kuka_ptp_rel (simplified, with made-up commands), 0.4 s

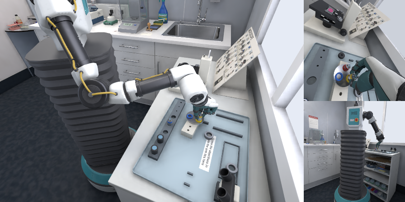R joints 13 31 90 49 -70 -31, 491 -365 895, 0 0 -100, 87 49 0, 13, tips 15 33 124, 24 60 125, 6 62 125, -10 40 61, -21 39 55. Torso joints 449. Base. Camera 223 -801 1382, 11 76 -65, 99 -16 -3

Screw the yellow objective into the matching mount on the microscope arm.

PTP_REL {A1 -2.54, A2 -12.45, A3 3.73, A4 -40.03, A5 -0.40, A6 45.48}
GRIP(0.6)
SET_index({index_x -0.6, index_y -1.2, index_z -0.3})
SET_ring({ring_x 0.1, ring_y 0.3, ring_z -3.0})
SET_little({little_x -0.8, little_y 0.9, little_z -2.0})
